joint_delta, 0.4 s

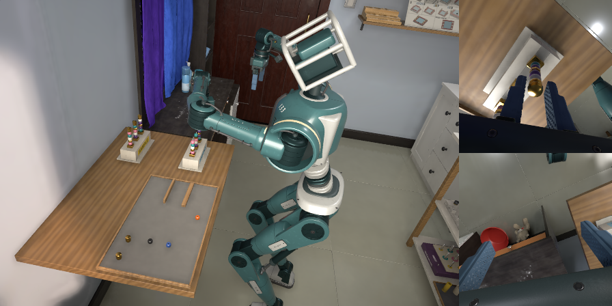R joints 123 72 -86 125 -60 112 -121, 302 -291 300, 0 0 -100, 0 100 0, 110. L joints 96 2 -92 72 96 -91 -165, 479 -52 151, -1 0 -100, -82 -57 0, 25. Torso joints 330. Base. Camera -13 1121 883, 23 -79 -57, -94 -34 10

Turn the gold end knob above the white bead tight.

R498501499502498498500500 L502501494501506507773500 T502 B500500500
